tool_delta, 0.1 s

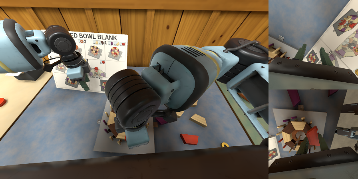R -2 340 84, 1 100 0, 24 -1 -97, 33. L -231 355 304, -1 100 0, -26 0 97, 47. Base. Head -4 53. Camera 456, 0 80 61, 100 0 0

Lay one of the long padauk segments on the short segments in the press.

R490504502499499489491 L500500500 B500500500 E501499
